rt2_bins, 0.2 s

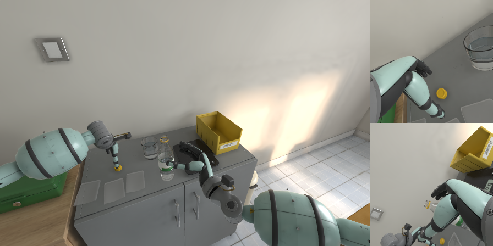R 484 208 208, -3 99 15, 100 4 -9, 92, tips 15 -7 124, 21 100 125, 4 101 125, -12 101 122. L 493 515 75, -1 -1 -100, -67 -75 1, 90, tips 15 6 124, 21 -99 125, 4 -99 125, -12 -100 121. Camera 132 35 552, 80 33 -50, 38 -92 -1

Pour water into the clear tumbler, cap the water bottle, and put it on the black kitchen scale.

0 143 136 98 113 125 103 11 128 128 128 128 128 128 128 128 128 128 128 128 128 128 128 128 128 128 16 128 128 128 128 128 128 128 128 128 128 128 128
